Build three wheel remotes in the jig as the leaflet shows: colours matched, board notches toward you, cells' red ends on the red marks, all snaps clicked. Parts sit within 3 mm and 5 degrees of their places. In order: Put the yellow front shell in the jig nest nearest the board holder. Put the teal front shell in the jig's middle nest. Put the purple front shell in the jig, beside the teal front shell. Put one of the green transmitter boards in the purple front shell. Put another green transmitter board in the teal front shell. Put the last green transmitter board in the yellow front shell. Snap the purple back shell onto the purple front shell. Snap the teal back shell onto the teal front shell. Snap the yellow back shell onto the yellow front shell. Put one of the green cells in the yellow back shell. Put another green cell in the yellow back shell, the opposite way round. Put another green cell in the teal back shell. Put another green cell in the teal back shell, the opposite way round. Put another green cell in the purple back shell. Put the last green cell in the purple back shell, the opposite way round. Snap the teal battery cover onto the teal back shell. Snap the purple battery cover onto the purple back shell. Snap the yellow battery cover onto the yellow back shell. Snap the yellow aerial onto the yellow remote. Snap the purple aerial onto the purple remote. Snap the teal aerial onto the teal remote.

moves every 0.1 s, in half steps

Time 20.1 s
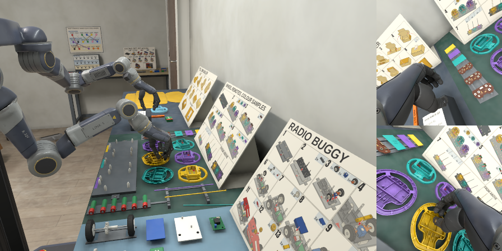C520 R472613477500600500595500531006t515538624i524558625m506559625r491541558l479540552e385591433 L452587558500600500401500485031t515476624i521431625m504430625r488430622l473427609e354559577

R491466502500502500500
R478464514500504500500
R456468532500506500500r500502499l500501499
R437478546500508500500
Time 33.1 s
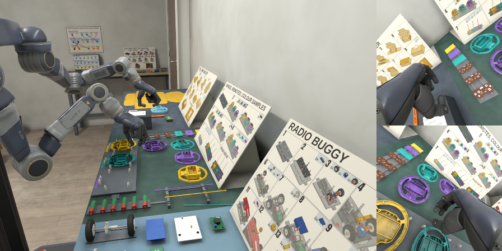C520 R449601485502600501599498515013t515533624i524561626m506561625r490539565l479539557e377593432 L452587558500600500401500485018t517476606i517430608m506456574r490460566l479461560e354559577

R558500574500492500500r500501501l500500502
R558502574500492500500
R554510567500492500500
R547520558500494500500
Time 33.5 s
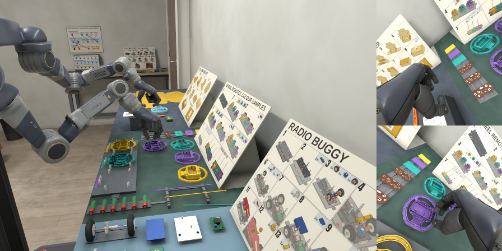C520 R462602501500600499598500521013t515533624i524561626m506561625r490540566l479539559e386585445 L452587558500600500401500485018t517476606i517430608m506456574r490460566l479461560e354559577

R534524542502496499500
R521522527502498499500
R508512512
R501504502
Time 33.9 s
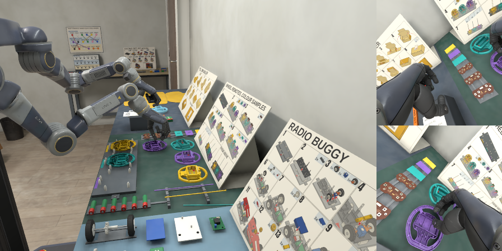C520 R467606507500600499597500523013t515533624i524561626m506561625r490540566l479539559e390582448 L452587558500600500401500485018t517476606i517430608m506456574r490460566l479461560e354559577

hold
R497500497
R497500497
R496512498
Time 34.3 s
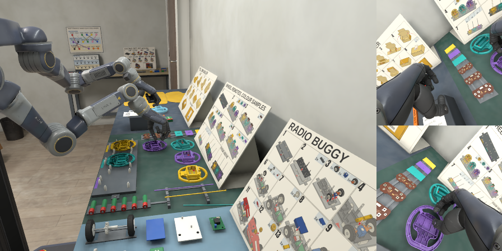C520 R467607507501600500597500523013t515533624i524561626m506561625r490540566l479539559e390582448 L452587558500600500401500485018t517476606i517430608m506456574r490460566l479461560e354559577

R497524500501498502500
R499526498
R500520497502500499500
R497518497
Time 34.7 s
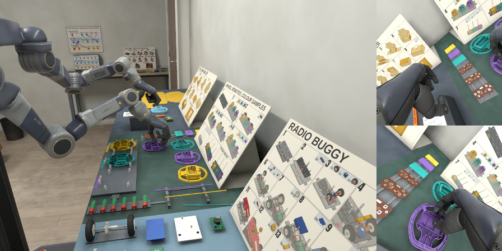C520 R467612508500600500597500524013t515533624i524561626m506561625r490540566l479539559e389583447 L452587558500600500401500485018t517476606i517430608m506456574r490460566l479461560e354559577

R497516497
R499510498
hold
hold
Rt501505500i500494500m500502501
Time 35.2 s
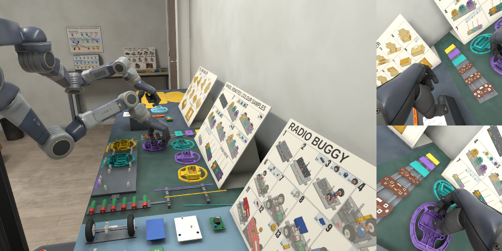C520 R467614508501600500597499524013t514533624i524561626m506560625r490540566l479539559e389584446 L452587558500600500401500485018t517476606i517430608m506456574r490460566l479461560e354559577

hold
Rt500505500
R497502497t500503500i499499499
Rt500505498i499494498m500499500
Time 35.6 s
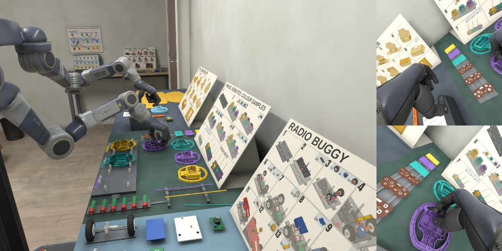C520 R467614508501600501597499524008t515536625i524558627m506560625r490540566l479539559e389584446 L452587558500600500401500485018t517476606i517430608m506456574r490460566l479461560e354559577

Rt501510496i498491497m500496499r500500497l500500498
Rt502514495i498488497m500494498l501500497
Rr500500497
Rm500496498r500500497l501501498
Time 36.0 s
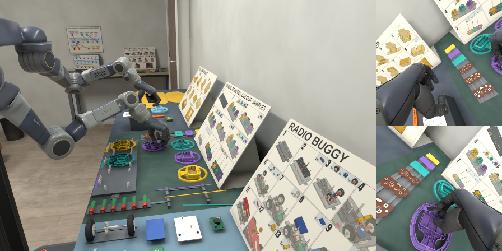C520 R467614508501600500597499524006t515537624i524557627m506558624r491540563l479539557e389584446 L452587558500600500401500485018t517476606i517430608m506456574r490460566l479461560e354559577

Ri498491496l500500498
Rt502515495r500500497l500500498
R497500497
R497492497r500500497l500501498
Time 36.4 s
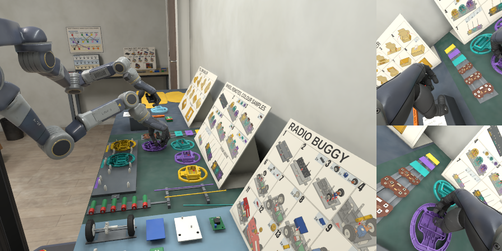C520 R467614508501600500597499524006t515537624i525557626m506558624r491540560l479540554e389584446 L452587558500600500401500485018t517476606i517430608m506456574r490460566l479461560e354559577

R497480497
R498466494
R494460484r499501499l500501498
R485464455500502500500
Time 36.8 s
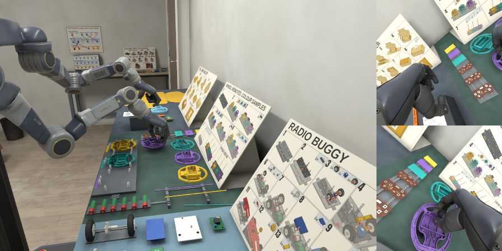C520 R467608506501600500597499524006t514537624i525556626m506559624r490540558l479541552e389583446 L452587558500600500401500485018t517476606i517430608m506456574r490460566l479461560e354559577

R476476426
R469488408500502500500r500501499
R468496398500504500500e463534447
R466500395
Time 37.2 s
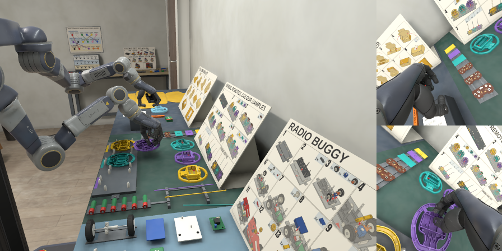C520 R461605488501600501598499522006t514537624i524556626m506559624r490541556l478541551e383590436 L452587557500600500401500485018t517476606i517430608m506456574r490460566l479461560e354559577

R466502395498504501500t503514495r500502499
R467502394498506501500
R466502395
R466502395501504502500
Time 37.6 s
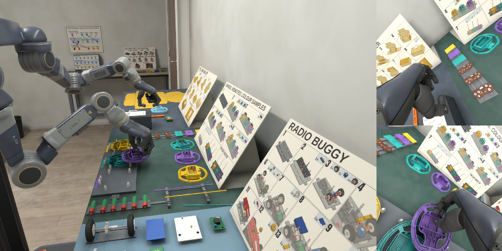C520 R454605466501600500598499519006t514537624i525556626m506559624r490543556l478541551e374596422 L452587558500600500401500485018t517476606i517430608m506456574r490460566l479461560e354559577

R466502395
R468500401498504501500
R472500408
R476500429500502500500
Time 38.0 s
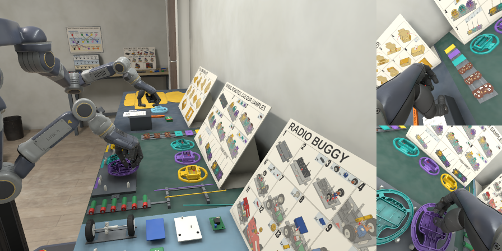C520 R447605445500600500599499516006t514537624i525556626m506559624r490543556l478541551e366598407 L452587558500600500401500485018t517476606i517430608m506456574r490460566l479461560e354559577

R483500449500502500500
R489500472t504514495
R497500490
hold
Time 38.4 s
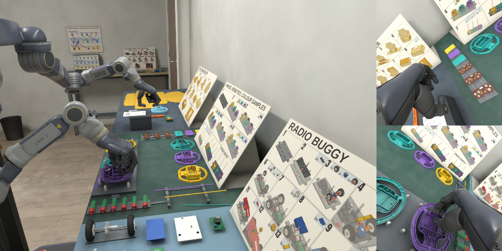C520 R445605438501600500599499516006t515537624i525556626m506559624r490543556l478541551e362597403 L452587558500600500401500485018t517476606i517430608m506456574r490460566l479461560e354559577

hold
hold
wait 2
R499502498
hold
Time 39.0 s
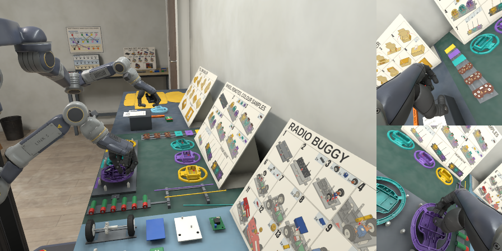C520 R445606438500600500599500515006t515537624i525556626m506559624r490543556l478541551e362597403 L452587558500600500401500485018t517476606i517430608m506456574r490460566l479461560e354559577

hold
hold
R496502498500506500500
R494504500499512498500
R494508500499514498500
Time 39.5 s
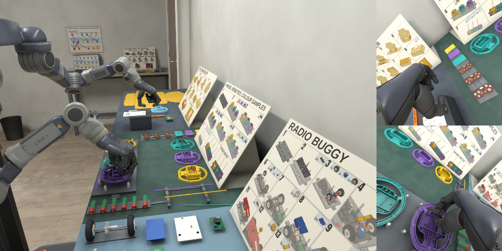C520 R445606438501600500599499511006t515537624i525556626m506559624r490543556l478541551e361597402 L452587558500600500401500485018t517476606i517430608m506456574r490460566l479461560e354559577

R497510500500510497500
R497512500499506498500
R497514497500504500500
R497514497
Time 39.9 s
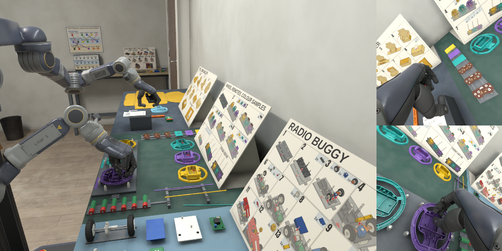C520 R444609438501600499600499505006t515537624i525556626m506559624r490543556l478541551e360597400 L452587558500600500401500485018t517476606i517430608m506456574r490460566l479461560e354559577

R499514498t503511496i498494498
R497510500t501504499i499498499m500499499
Rt500499500i500501500m500501500
Rt500498500i500501500m500502500
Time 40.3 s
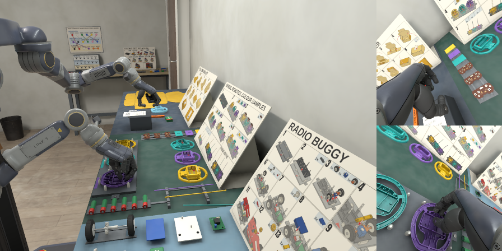C520 R444611438501600500600499505008t515536624i524558626m506560624r490543556l478541551e359597398 L452587558500600500401500485018t517476606i517430608m506456574r490460566l479461560e354559577

R499496498m500501500
R499484498
R500474497
R500480497m500499500
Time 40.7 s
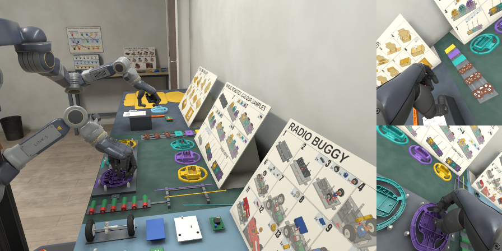C520 R444608438501600500600499505010t515535624i524559626m506561624r490543556l478541551e361597400 L452587558500600500401500485018t517476606i517430608m506456574r490460566l479461560e354559577

R499492498i500502499m500498500r500499502l500499501
Rr500496503l501497503
Rt500499500i500501500m500499501r500499505l500498505
R499496496t500495500i500505500m500505501r500499504 L499502496
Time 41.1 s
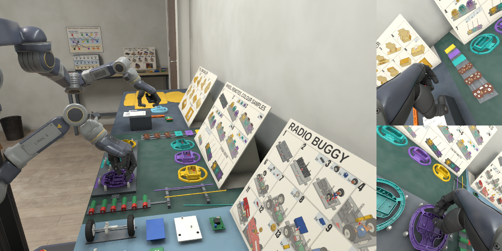C520 R444607438501600500600499505010t515535624i524560625m506559625r490540559l479539554e361597401 L452587558500600500401500485018t517476606i517430608m506456574r490460566l479461560e354559577

R504478489t500486500i499512500m500514501r500501505l500500502 L497516481
R513460478t500484500i499515500m500516500l501500502 L494536463500500497500
R529458457500498500500r500500503 L492554444
R543462437500496500500l500500502 L491564434500498497500
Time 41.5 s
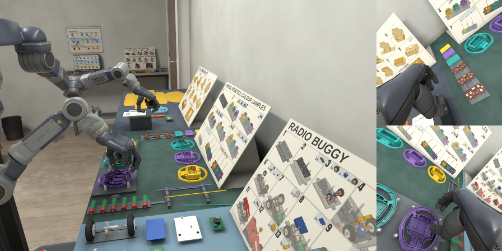C520 R448601433501600500600499506040t515519624i523574626m506575625r490541564l479539557e365598407 L451594551501600500401501485018t517476606i517430608m506456574r490460566l479461560e354565573

R550470426500494500500r500499502l500500502 L493566433502500496500e494544468
R553474420500494500500 L492562438502500496500e492538470
R553476420500496500500 L492550454
R552476422500496500500l500500501e586478548 L494534468
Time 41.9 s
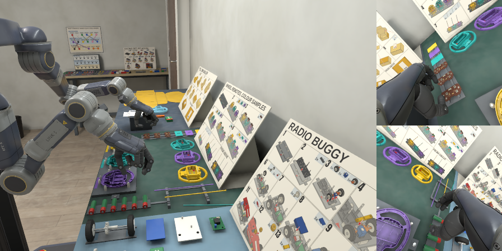C520 R460595417501600500600499510043t515517624i523576626m506576625r490540566l479539559e378596418 L450608538503600501401503485018t517476606i517430608m506456574r490460566l479461560e352573566

R553476423500496500500 L497516484
R553476423500496500500 L498504494
R550476426498496501500
R545478433499496498500
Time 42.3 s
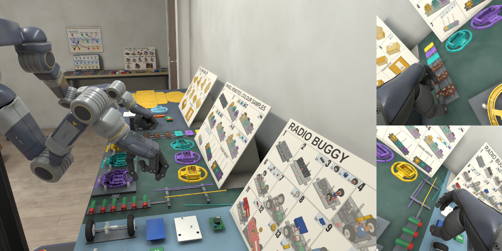C520 R471590401500600500599500513044t515517624i523576626m506576625r490540566l478539560e398590424 L450610536503600501401503485018t517476606i517430608m506456574r490460566l479461560e352575565

R534482447499496498500
R523488462
R510494481
hold
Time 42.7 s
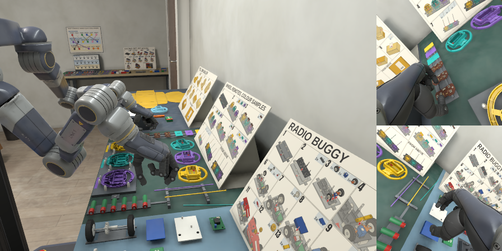C520 R477587392500600500599500515044t515517624i523576626m506576625r490540566l478539560e407585421 L450610536503600501401503485018t517476606i517430608m506456574r490460566l479461560e352575565

hold
hold
hold
L498500501
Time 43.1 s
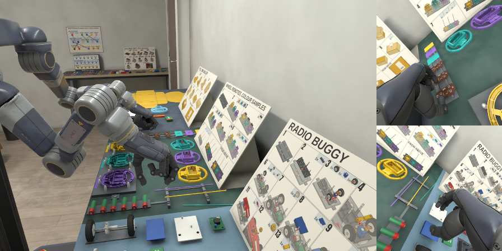C520 R477587392500600500599500515044t515517624i523576626m506576625r490540566l478539560e407585421 L450610536503600501401503485018t517476606i517430608m506456574r490460566l479461560e352575565

hold
R498498501
hold
hold
R499500498
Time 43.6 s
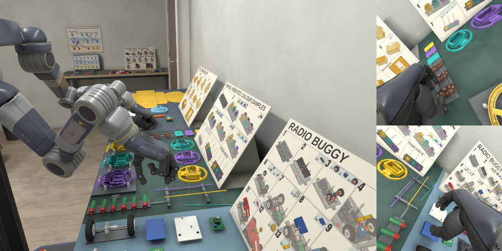C520 R477587392500600500599500515044t515517624i523576626m506576625r490540566l478539560e407585421 L450610536503600501401503485018t517476606i517430608m506456574r490460566l479461560e352575565

Le503486513
Le509460535
Le516442547
Le520434548
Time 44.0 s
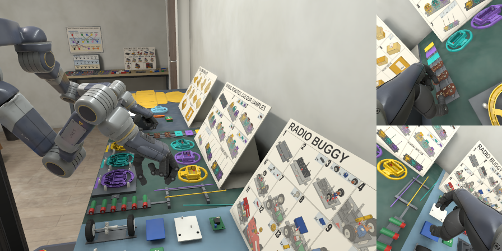C520 R477587392500600500599500515044t515517624i523576626m506576625r490540566l478539560e407585421 L450610536503600501401503485018t517476606i517430608m506456574r490460566l479461560e353567571

Le524432543
Le525428539
Le529426533
Le532426528
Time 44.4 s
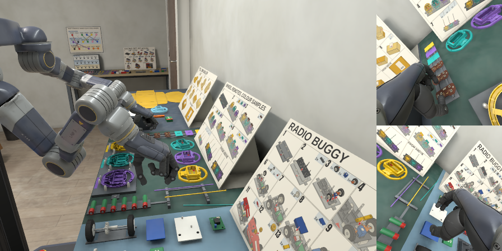C520 R477587392500600500599500515044t515517624i523576626m506576625r490540566l478539560e407585421 L450610536503600501401503485018t517476606i517430608m506456574r490460566l479461560e359552580

L499500498e532428522
Le531434515
hold
hold
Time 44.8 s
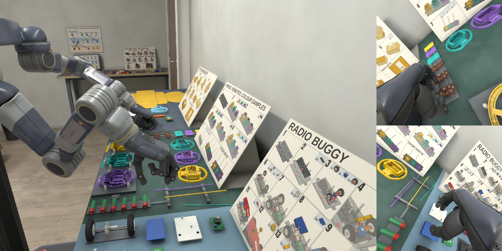C520 R477587392500600500599500515044t515517624i523576626m506576625r490540566l478539560e407585421 L450610536503600501401503485018t517476606i517430608m506456574r490460566l479461560e364540583

hold
L496512501e500504500
L496524501499500498500e497514497
L496526501e496518495
